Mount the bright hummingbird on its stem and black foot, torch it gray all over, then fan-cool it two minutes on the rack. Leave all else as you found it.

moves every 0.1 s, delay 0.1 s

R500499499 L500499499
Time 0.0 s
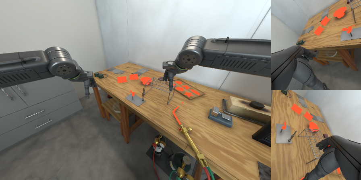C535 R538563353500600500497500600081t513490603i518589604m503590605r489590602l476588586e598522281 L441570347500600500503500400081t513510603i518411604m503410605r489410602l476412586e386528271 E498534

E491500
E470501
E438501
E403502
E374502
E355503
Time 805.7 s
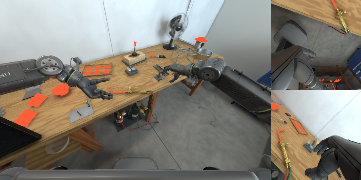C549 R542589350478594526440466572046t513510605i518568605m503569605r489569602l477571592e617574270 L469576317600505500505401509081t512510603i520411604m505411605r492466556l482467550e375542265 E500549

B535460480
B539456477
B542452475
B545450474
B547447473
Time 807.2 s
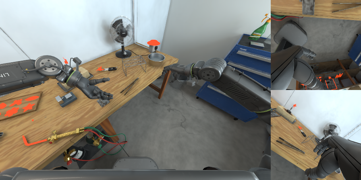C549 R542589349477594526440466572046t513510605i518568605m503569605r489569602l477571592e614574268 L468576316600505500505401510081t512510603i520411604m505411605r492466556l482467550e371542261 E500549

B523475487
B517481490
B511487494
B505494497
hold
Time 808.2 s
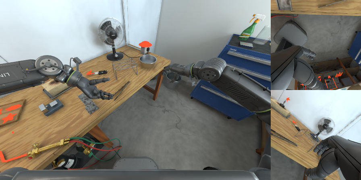C549 R542589349478594526440466572046t513510605i518568605m503569605r489569602l477571592e617574270 L468576317600505500505401510081t512510603i520411604m505411605r492466556l482467550e374542264 E500549

hold
hold
E504500
E520497
E547491
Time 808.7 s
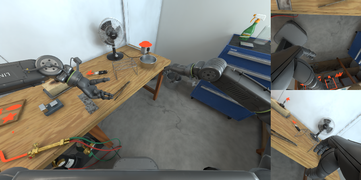C549 R543589349478594526440465572046t513510605i518568605m503569605r489569602l477571592e617574269 L469576317600505499505401509081t512510603i520411604m505411605r492466556l482467550e374542265 E500549

E580485
E611479
E636474
E654471
E662469
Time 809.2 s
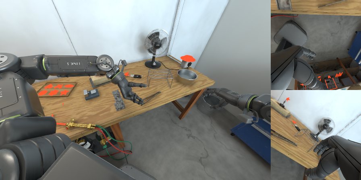C544 R592590313493594534481465592046t513510605i518568605m503569605r489569602l477571592e620576208 L512578319588505453509401506081t512510603i520411604m505411605r492466556l482467550e404544318 E528543

E660469
E649471
E629475
E601481
E566488
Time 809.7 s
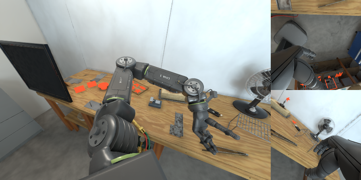C535 R622593221519594529551465579046t513510605i518568605m503569605r489569602l477571592e568579127 L570581282529505404511401498081t512510603i520411604m505411605r492466556l482467550e492547357 E573535

hold
hold
hold
hold
hold
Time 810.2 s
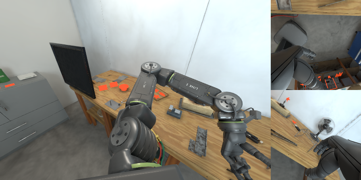C533 R619594200523594525564465569046t513510605i518568605m503569605r489569602l477571592e549580116 L578582269512505401510401496081t512510603i520411604m505411605r492466556l482467550e514547356 E583533

hold
hold
Le501506501
Le503514501
Le502523503
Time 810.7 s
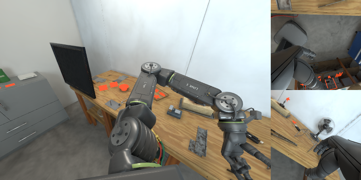C533 R619594200523594525564465569046t513510605i518568605m503569605r489569602l477571592e549580116 L578582269512505401510401496081t512510603i520411604m505411605r492466556l482467550e514547356 E583533

Le502526503
Le501527503
Le502526502
Le503526501
Re501501501 Le503527500
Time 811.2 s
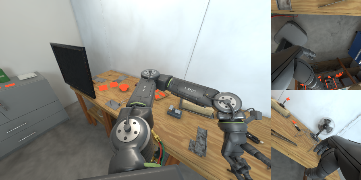C533 R619594200523594525564465569046t513510605i518568605m503569605r489569602l477571592e549580116 L578582269512506401510401495081t512510603i520411604m505411605r492466556l482467550e515556357 E583533

Le503529498
L499499499e504529498
Le504531497
Le506531495
Le507534493
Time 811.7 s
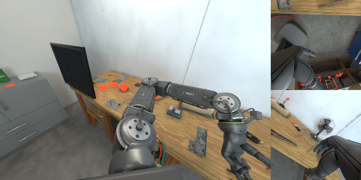C533 R619594200523594525564465569046t513510605i518568605m503569605r489569602l477571592e549580116 L578582269512506401510401495081t512510603i520411604m505411605r492466556l482467550e516567357 E583533

Le506537492
Le507539490
hold
hold
hold
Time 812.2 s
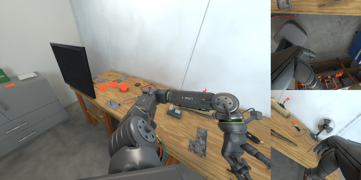C533 R619594200523594525564465569046t513510605i518568605m503569605r489569602l477571592e549580116 L578582269512506401510401495081t512510603i520411604m505411605r492466556l482467550e518580354 E583533

L499499500
hold
hold
L505500506501499497500t500496501i500508501m500505500
L512500514502497493500t500490501i500513501m500510500e494492504
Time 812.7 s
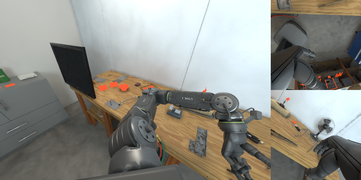C533 R619594200523594525564465569046t513510605i518568605m503569605r489569602l477571592e549580116 L578582269512506401510401495081t512510603i520412604m505411605r492466556l482467550e518581354 E583533

L521502526504494487500t500488501i500514501m500511500e487489507
L528503537506491483500t500488500i500504500m500511500e483487508
L531504547508489481500t500496500i500504500m500505500e478486509
L532505554510488481500t500496500m500504500
L530507558511487483500t500491500i500505500m500504499r500500499l500500499
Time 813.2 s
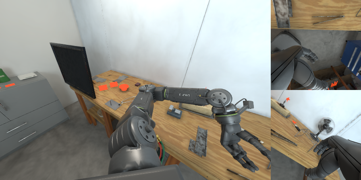C533 R619594200523594525564465569046t513510605i518568605m503569605r489569602l477571592e549580116 L588583283524510403491401488057t513496605i520427606m505425605r492466556l482467550e512576357 E583533

L527508561512486484500t500498500i500501500m500502500l500499500
L522510562513486487500t500492500i500504500m500505500l500500499
L518510564514486488500t500503500i500499500m500499500l500500501
L514511565514486490500m500499500
L511512566514486492500r500500501
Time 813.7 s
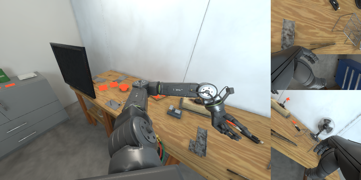C533 R619594200523594525564465569046t513510605i518568605m503569605r489569602l477571592e549580116 L598586304541518410478407471049t512491605i520429606m505429605r492466555l482467550e504572359 E583533

L507513566514486494500
L503515566514487495500
L499515566514487496500
L496515566514487498500
L493515565515488499500
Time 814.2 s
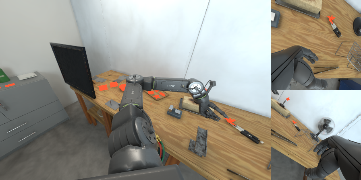C533 R619594200523594525564465569046t513510605i518568605m503569605r489569602l477571592e549580116 L601592330557529423477416451053t512494605i520428606m505428605r492466556l482467551e495565360 E583533

L490516564515488500500
L487517563515489502500
L484516563514489502500
L481516562514490504500
L479517562514490504500
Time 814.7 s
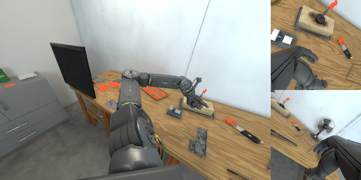C533 R619594200523594525564465569046t513510605i518568605m503569605r489569602l477571592e549580116 L597599355567543439487426434053t512494605i520428606m505428605r492466556l482467551e489558360 E583533

L476517561514491505500
L474518560514491506500
L471517558514491507500
L469517557513492508500
L467516556513492509500
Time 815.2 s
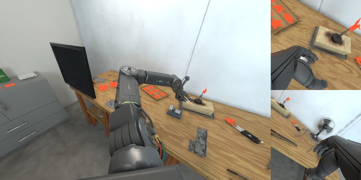C533 R619594200523594525564465569046t513510605i518568605m503569605r489569602l477571592e549580116 L588607379569557456500439421053t512494605i520428606m505428605r492466556l482467551e486553359 E583533

L465517555513493510500
L462517553512493511500
L460517551512494511500
L458516550511494512500
L457516548511495513500
